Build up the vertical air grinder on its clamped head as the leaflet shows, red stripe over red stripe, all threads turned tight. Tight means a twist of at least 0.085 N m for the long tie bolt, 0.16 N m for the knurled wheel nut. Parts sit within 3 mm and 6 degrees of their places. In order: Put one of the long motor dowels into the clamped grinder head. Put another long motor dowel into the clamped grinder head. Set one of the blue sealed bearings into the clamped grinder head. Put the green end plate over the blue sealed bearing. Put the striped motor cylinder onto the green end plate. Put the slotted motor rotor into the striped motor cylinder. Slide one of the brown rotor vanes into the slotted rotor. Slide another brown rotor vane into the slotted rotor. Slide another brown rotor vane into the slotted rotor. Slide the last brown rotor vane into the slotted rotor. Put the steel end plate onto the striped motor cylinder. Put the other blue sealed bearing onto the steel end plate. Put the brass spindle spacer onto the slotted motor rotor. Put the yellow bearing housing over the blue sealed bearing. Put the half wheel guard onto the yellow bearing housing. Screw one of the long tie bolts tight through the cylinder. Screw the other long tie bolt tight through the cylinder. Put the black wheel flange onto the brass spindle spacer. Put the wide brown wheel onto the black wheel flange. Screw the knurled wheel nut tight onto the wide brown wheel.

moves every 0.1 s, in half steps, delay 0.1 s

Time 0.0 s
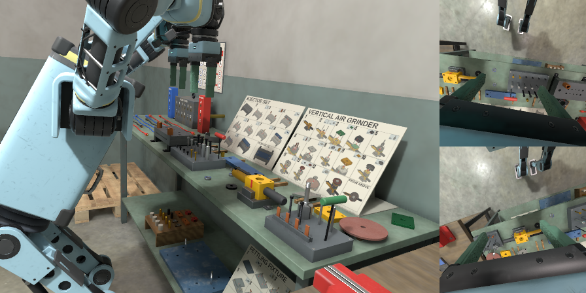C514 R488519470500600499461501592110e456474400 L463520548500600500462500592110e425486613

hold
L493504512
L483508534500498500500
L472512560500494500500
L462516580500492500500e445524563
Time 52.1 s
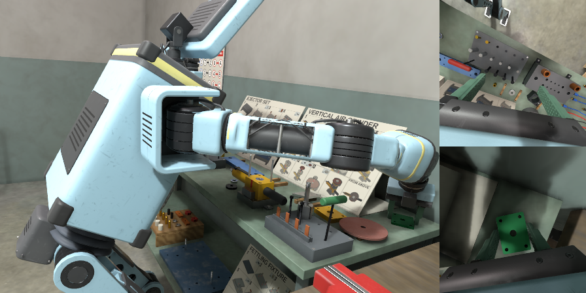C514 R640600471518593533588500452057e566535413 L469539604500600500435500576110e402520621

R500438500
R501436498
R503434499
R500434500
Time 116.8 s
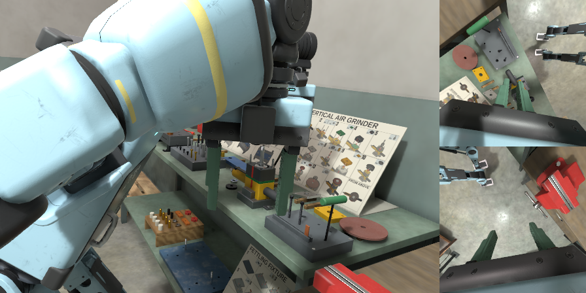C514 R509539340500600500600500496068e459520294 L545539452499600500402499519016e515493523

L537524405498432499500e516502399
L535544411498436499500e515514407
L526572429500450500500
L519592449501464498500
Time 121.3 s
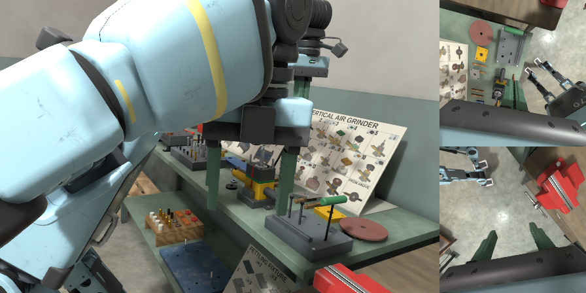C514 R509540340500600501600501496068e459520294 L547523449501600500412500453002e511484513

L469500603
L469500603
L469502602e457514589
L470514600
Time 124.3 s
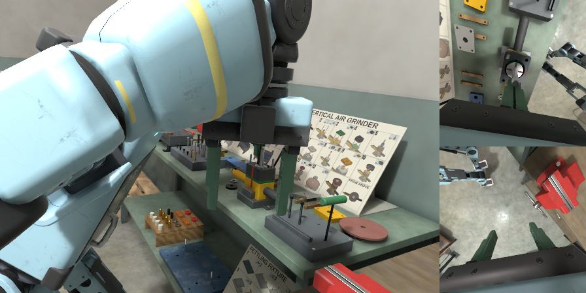C514 R509539340500600500600500496068e459520294 L534564496500600500412500453002e496511563

L500516500
L500530500
L500530500
L500518500
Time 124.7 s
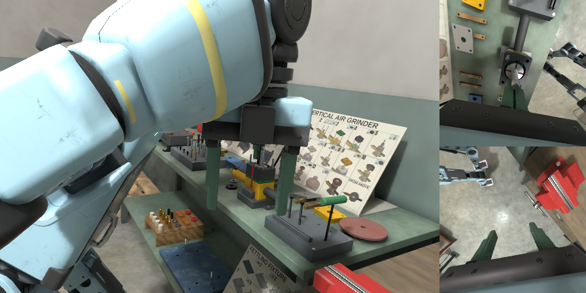C514 R509539340500600501600500496068e459520294 L534568496500600500412500453002e496513564

L498508499e501498498
Le498494499
hold
hold
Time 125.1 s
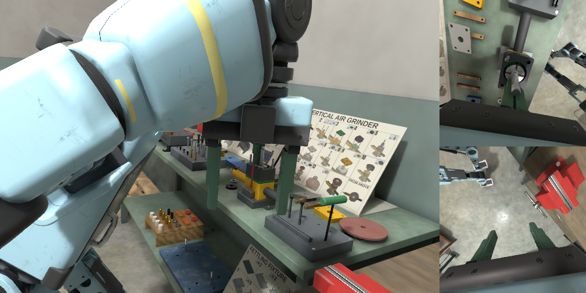C514 R509539340500600500600500496068e459520294 L534570496500600500412500453002e496513564

L500500500500500500509
hold
L500500500499500502509
L500500500499500502510
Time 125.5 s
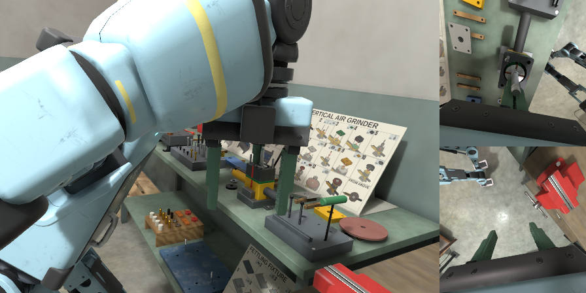C514 R509539340500600500600500496068e459520294 L534570496500600500412500453002e496513564

L500500500500500500508
hold
hold
hold
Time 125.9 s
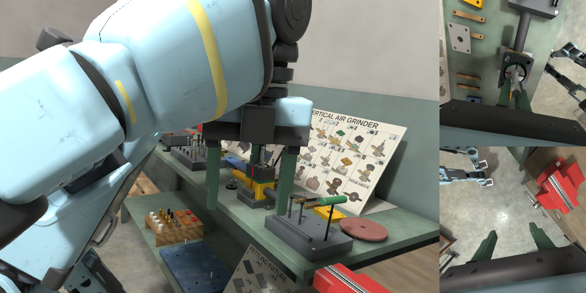C514 R509539340500600500600500496068e459520294 L534570496500600500412500453011e496513564

hold
L500476500
L500446500500500500504
L504420499500504500500
L510408502500510500513e495464492
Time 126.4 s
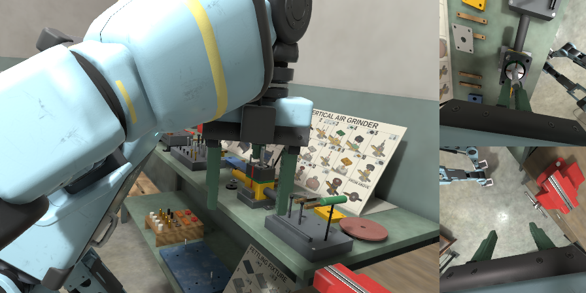C514 R509539340500600500600500496068e459520294 L534565496500600500412500453011e496511563

L528418506497528497500e497470490
L545438510495548496514
L557466512495558496500
L562486512496564494515
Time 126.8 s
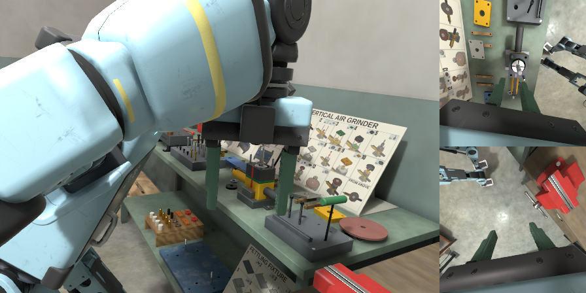C514 R509539340500600501600500496068e459520294 L539547497501600497404501472038e495506561

L564498513495566492500
L561500514495566490515e514510492
L561502514497564490500e514508490
L562502512498564489515e517508487
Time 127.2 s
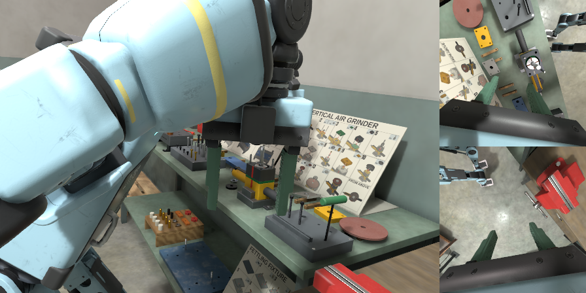C514 R509539340500600500600500496068e459520294 L553546500504600492402505520067e499508560

L564510513498566489500
L563520514498566489515
L559536513497564486500
L557552512498562487506
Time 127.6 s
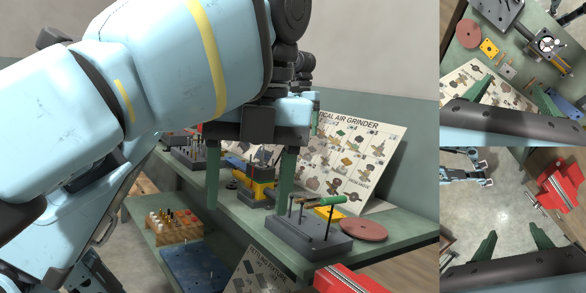C514 R509539340500600500600500496068e459520294 L566548502507599487423513563095e503511557

L545572510500548489500
L531590507499532491500
L516602504499518496500e502540507
L504602499e500534506
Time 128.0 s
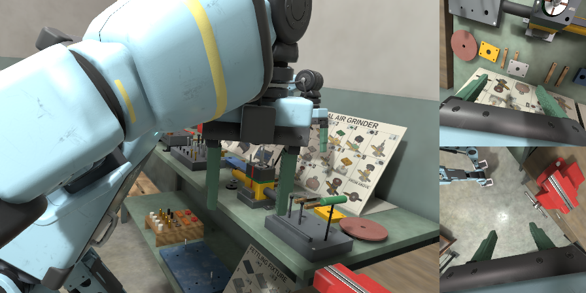C514 R509539340500600501600500496068e459520294 L576563505509598483452519585101e507520556

L498594499
L498584499
L500564500
L500542500
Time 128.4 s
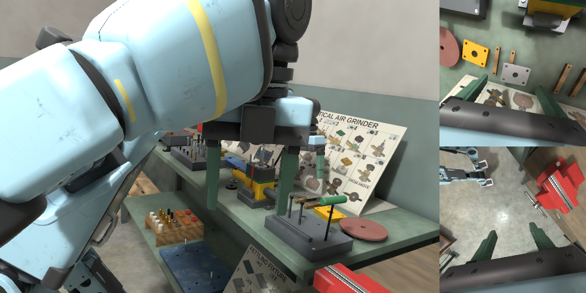C514 R509539340500600501600500496068e459520294 L577584505509598483455519587101e507528557

L500520500
hold
hold
L502518501497502497489
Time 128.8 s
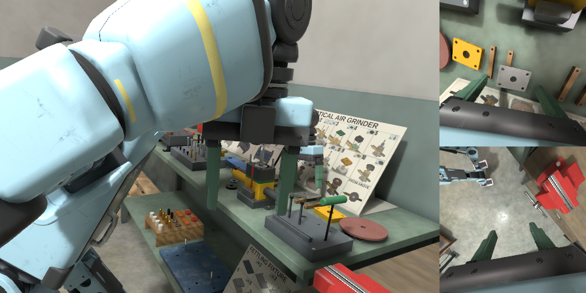C514 R509539340500600501600500496068e459520294 L577589505509598483454519587101e507530557

L504536499495502496487
L505540498
L506530496499500497500
L503516497
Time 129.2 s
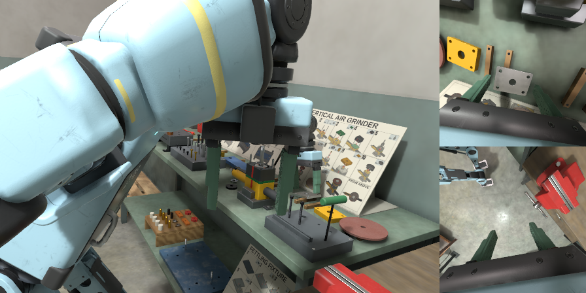C514 R509539340500600500600500496068e459520294 L577595505511598481455522587088e507533557

L500506500498500499500
hold
hold
L500500500500500500460
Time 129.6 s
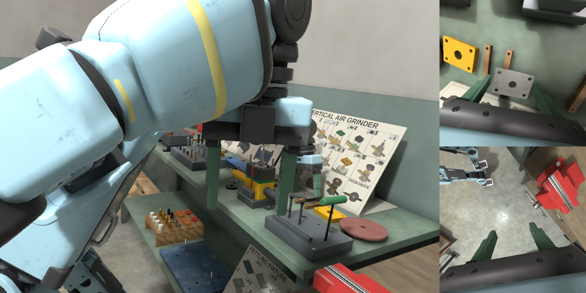C514 R509539340500600501600500496068e459520294 L578597504512597480456523587088e507534557

L500500500500500500460
L500500500500500500460
L498500499500500500490
L498500499500500500490
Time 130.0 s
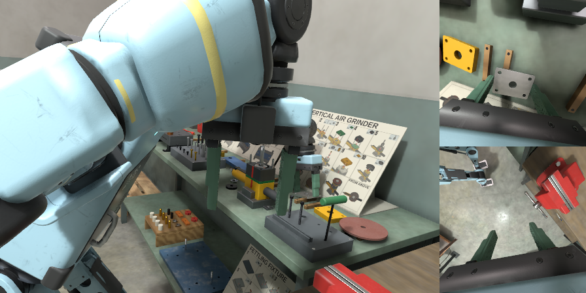C514 R509539340500600500600500496068e459520294 L578597504512597480456523587078e507534557

L500500500500500500490
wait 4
L496476499
L492452497
L491434495e491468507
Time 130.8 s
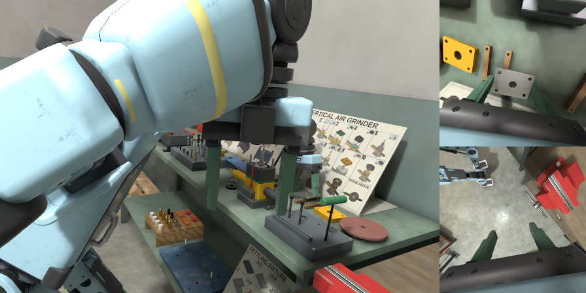C514 R509539340500600500600501496068e459520294 L577596504511597480456523587078e507534558

L487432495e494464504
L487430495
L487432495
L487432495
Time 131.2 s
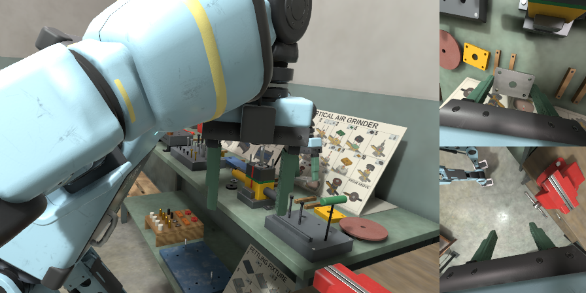C514 R509539340500600501600500496068e459520294 L575582503512597480456523587078e505527559

L485434495
L485432495
L485432495
L481432493502500501500
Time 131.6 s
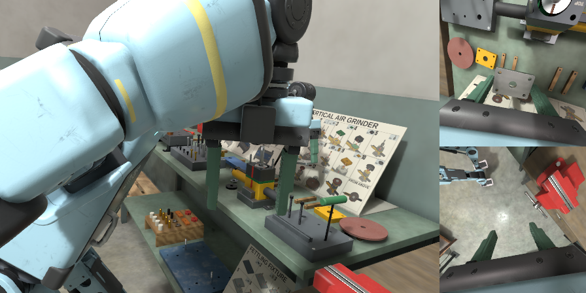C514 R509539340500600500600500496068e459520294 L572567502512597480456523587078e504522559

L472432490504500501500
L455436484507500505500e490462498
L437446481511498506500
L415464475514498509500
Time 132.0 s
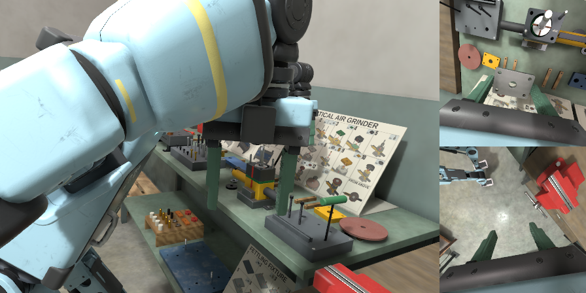C514 R510539340499600500600501496068e459520294 L565553500510598483455520587078e502515559

L402482471517498511500
L402494471517498511500
L412502474517498511500e498480495
L439516482512500509500e499488496
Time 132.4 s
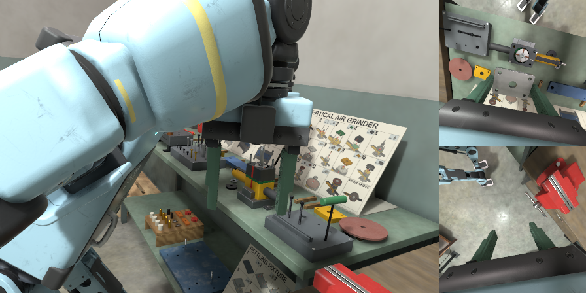C514 R509539340500600500600500496068e459520294 L546548494504600495453507588078e500510559

L466524488
L487518495
hold
hold
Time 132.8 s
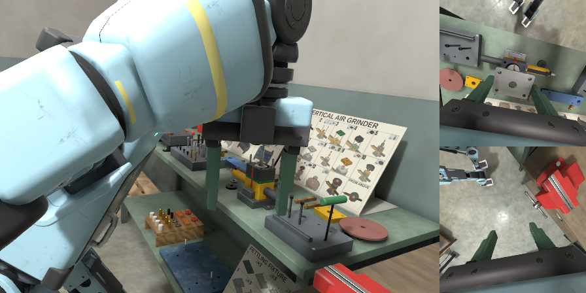C514 R509539340500600500600500496068e459520294 L537552491500600500453500588078e500509559

hold
L498508499
L496516499500502500500
L496512499500504500500
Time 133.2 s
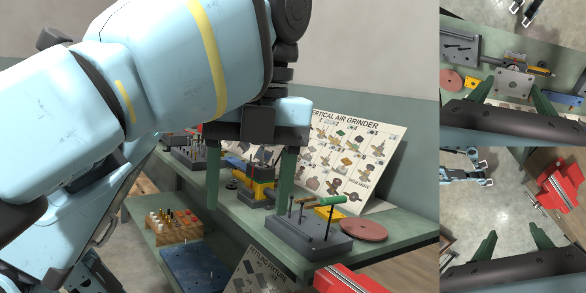C514 R509539340500600500600500496068e459520294 L536553491500600500453500588078e500510559

L498502499
hold
hold
L500500500
L500504500
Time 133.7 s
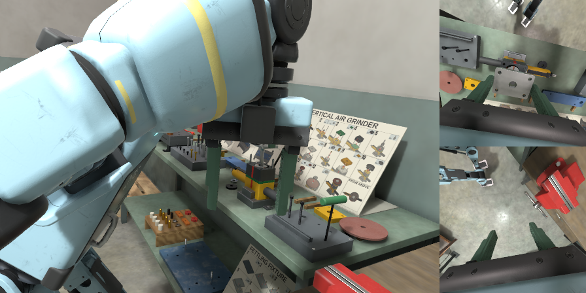C514 R509539340500600500600500496068e459520294 L536554491500600500454500589078e500511559

L500506500
L500506500
L500504500
hold
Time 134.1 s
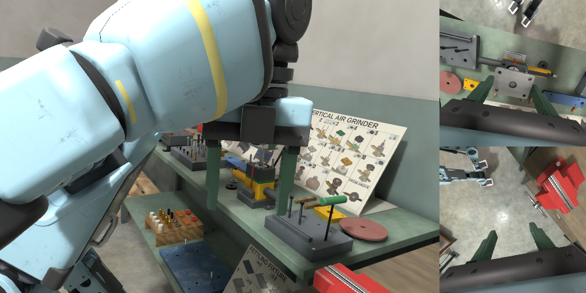C514 R509539340500600500600500496068e459520294 L536555491500600500454500589078e500511559

hold
hold
L500514500
L500526500
L500528500
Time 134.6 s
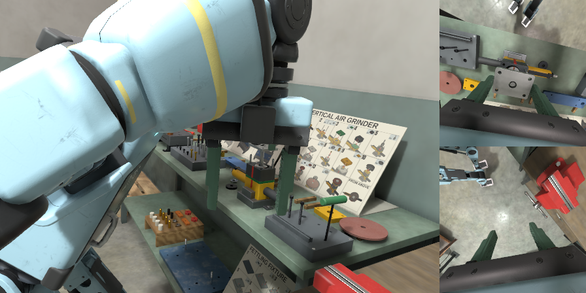C514 R509539340500600501600500496068e459520294 L536557491500600500454500589078e500512560

L498522499
L498512499
L500502500
hold
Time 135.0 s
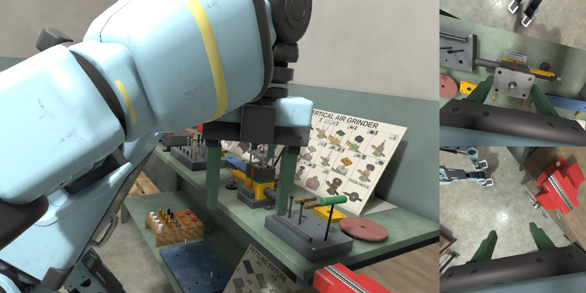C514 R509539340500600500600500496068e459520294 L536562491500600500454500589078e501514560

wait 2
L500504500
L500508500
L500510500
L500510500
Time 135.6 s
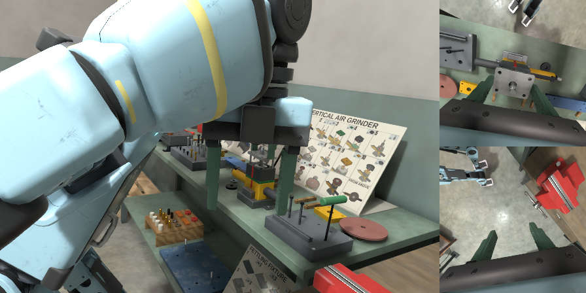C514 R509539340500600500600500496068e459520294 L536563491500600500454500589078e501515560

L498510499
L498510499
L500510500e497496503
L500510500
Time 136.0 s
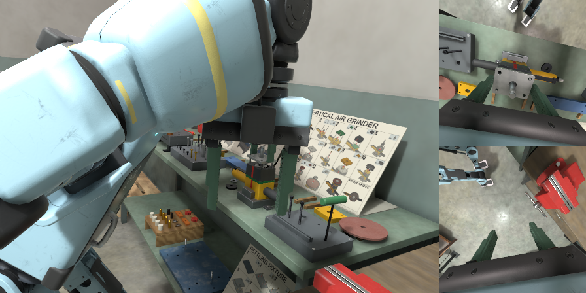C514 R509539340500600500600500496068e459520294 L536565491500600500454500589078e501516560

L501508498
L499510497
L500510500
L500510500
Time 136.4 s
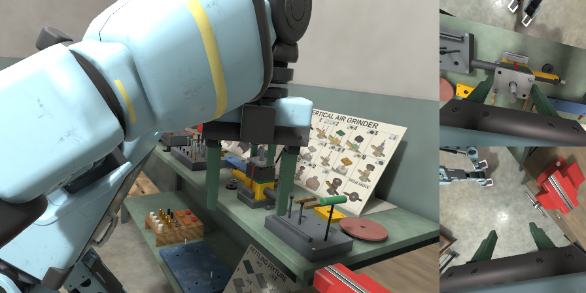C514 R509539340500600500600500496068e459520294 L536568491500600500454500589078e501516560

L500510500
L498510499
hold
L498502499
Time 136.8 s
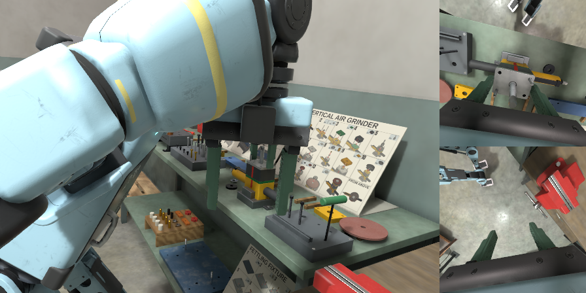C514 R509539340500600500600500496068e459520294 L536570491501600500454500589078e501517560

hold
hold
L500498500500500500500
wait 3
L500500500500500500511
hold
hold
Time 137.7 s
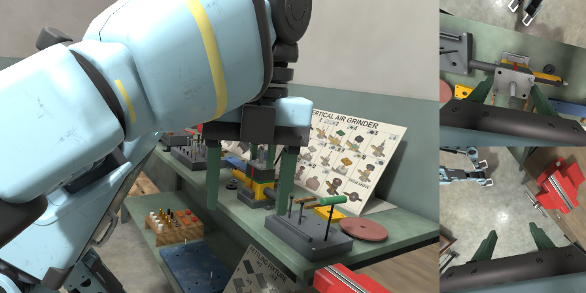C514 R509539340500600500600500496068e459520294 L536570491501600500454501589082e501517561

hold
L500500500
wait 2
L499476504
L496450511500498500497
L491428524499496502500
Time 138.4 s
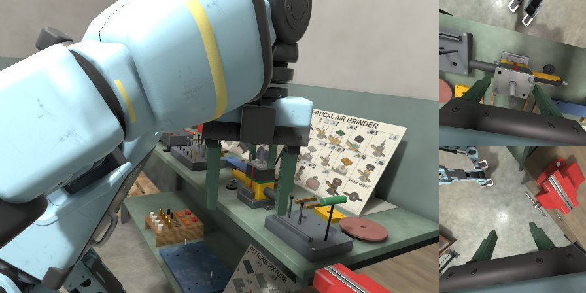C514 R509539340500600500600500496068e459520294 L536568491501600500454501589089e501516561

L485420535499492504494
L480436548494482504500
L478462556492474505493e448502538
L476484559490468509500e445512540
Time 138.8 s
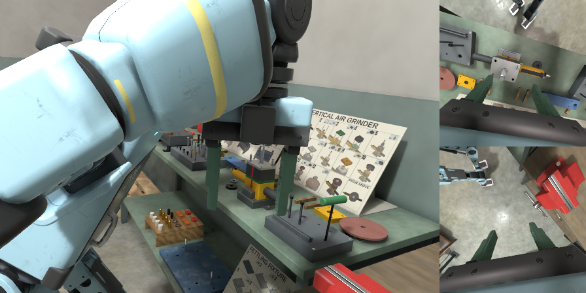C514 R509539340500600501600500496068e459520294 L533553499499600497448502585080e494513565

L477496558492466510494e448520536
L478504556492468510500e447522534
L478510556491468512494
L476526559493468512500
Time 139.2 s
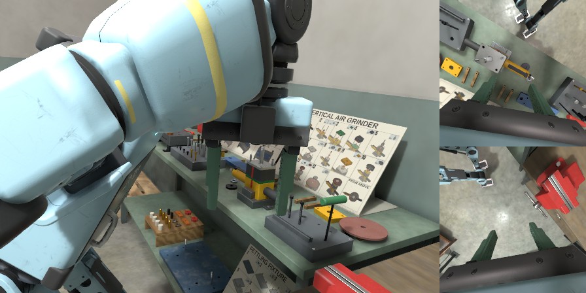C514 R509539340500600501600500496068e459520294 L528551511494599490429503570067e482517574

L475546561494472511500
L478568554495480507500
L482586543498488506500
L488596532
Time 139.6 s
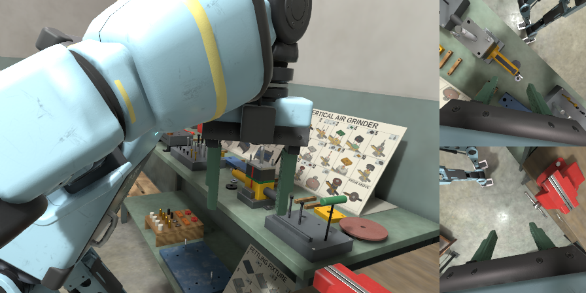C514 R509539340500600501600500496068e459520294 L523561524489598483416500554061e470525580

L490600526
L491592524
L492582523
L494562517
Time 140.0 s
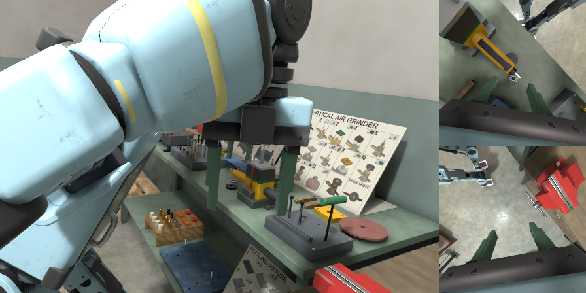C514 R509539340500600501600500496068e459520294 L521582530488598482415499552061e462532582

L496542511
L498518506
L499506502
L500500500
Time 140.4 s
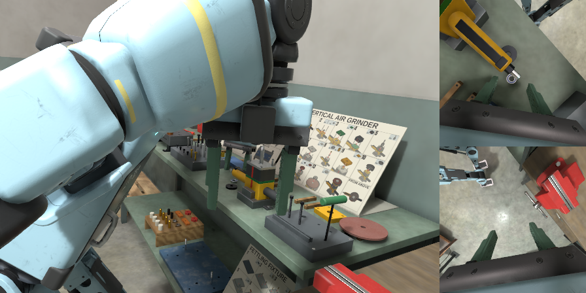C514 R509539340500600501600500496068e459520294 L520591533488598483415499552061e460534583

hold
L501502498500500500487
L500516494
L497532490498500499485
L496536492
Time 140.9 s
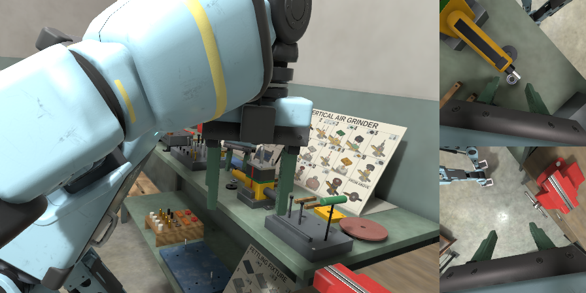C514 R509539340500600500600500496068e459520294 L520593533488598483415499552049e460534583

L498530495
L501522498
L500514500
L500506500
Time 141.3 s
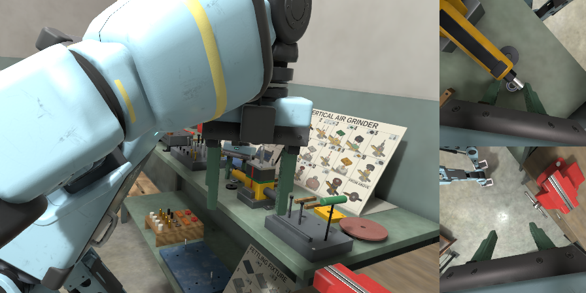C514 R509539340500600500600500496068e459520294 L519600531489598482415500552046e461535582

hold
hold
L500498500
L500496500500500500460
L500496500501500498460
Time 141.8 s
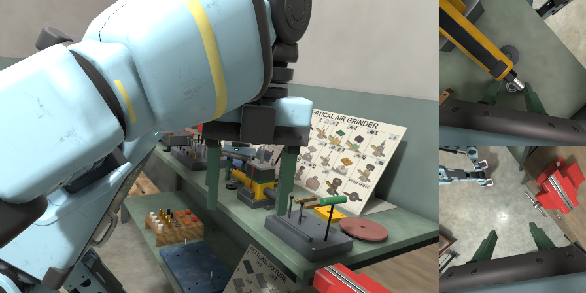C514 R509539340500600500600500496068e459520294 L519600531489598482415500552046e461535582

L500498500500500500460
hold
hold
hold
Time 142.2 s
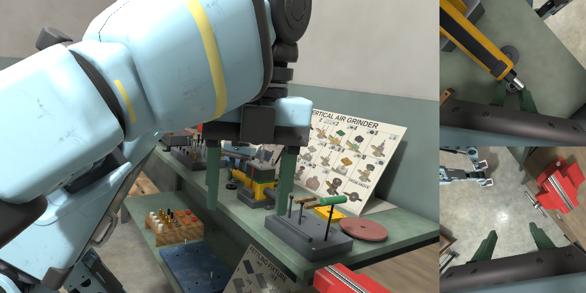C514 R509539340500600500600500496068e459520294 L519600531489598482415500552025e461535582

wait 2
L504492508
L508482514
L507478511
L505480504
L500488500
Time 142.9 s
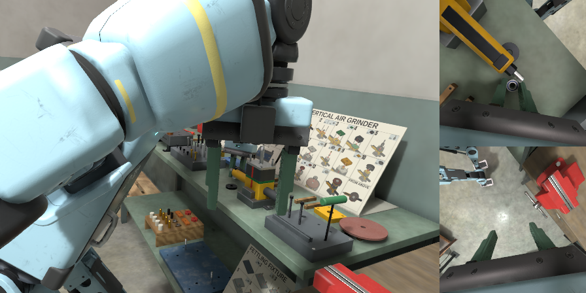C514 R509539340500600500600500496068e459520294 L520597533489598482415500552025e460534583

L500496500
hold
hold
L501478496
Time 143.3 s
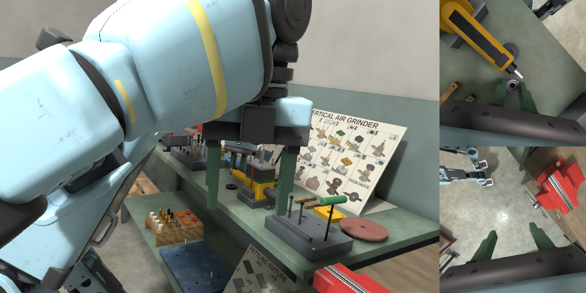C514 R509539340500600500600500496068e459520294 L521595533489598482415500552025e460534583

L503452491
L506426483
L508412477e523480496
Re497496501 L510406474e528472493
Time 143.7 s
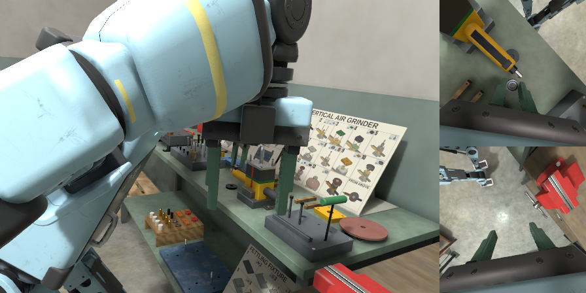C514 R509539340500600500600500496068e459520294 L521583531489598482415500552025e461533582

L510406472e531470490
L514410462e543468486
L518418451e554462479
L523432436
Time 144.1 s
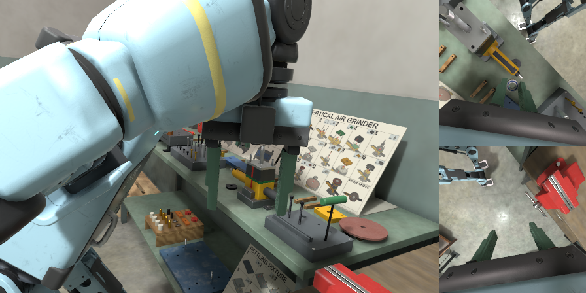C514 R509539340500600500600500496068e459519294 L524563523489598482415500552025e469527580

L527446425500502500500
L531466415
L533480410
L531492415e564466453
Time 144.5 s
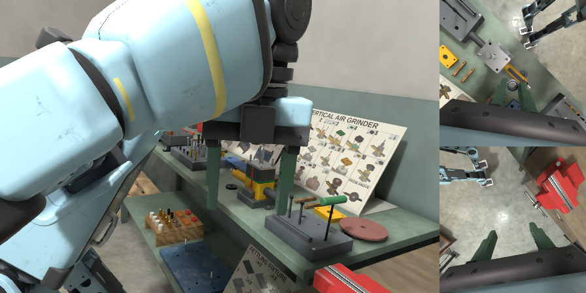C514 R509539340500600500600500496068e459519294 L530553506488598483415499553025e483518573

L527498427
L520500446501500498500
L513502464
L506500483
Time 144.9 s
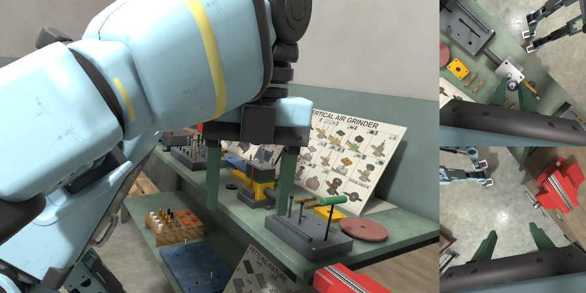C514 R509539340500600500600500496068e459519294 L535552492489598483415500553025e496512564

L502500494
hold
hold
L500506500497500501500
L500512500
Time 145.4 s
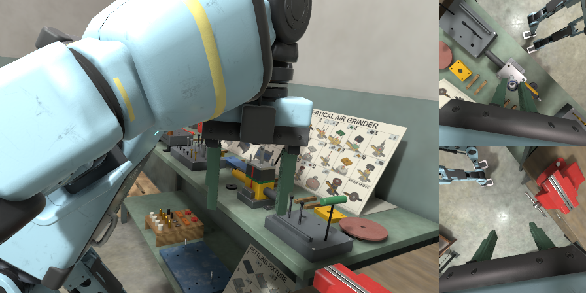C514 R509539340500600500600500496068e459519294 L536552491489598483415500553025e497512562

L498510499
hold
L500500500
hold
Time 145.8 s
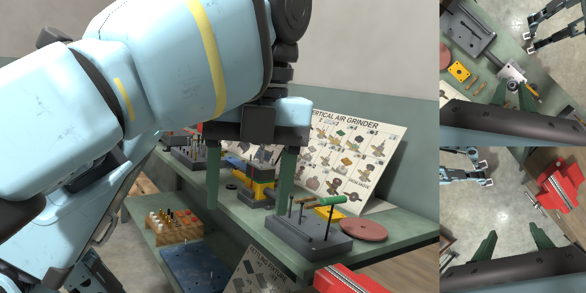C514 R509539340500600501600500496068e459519294 L536554490489598482415500553025e497513563

hold
L499504502
L500508500
L500510500
L500508500
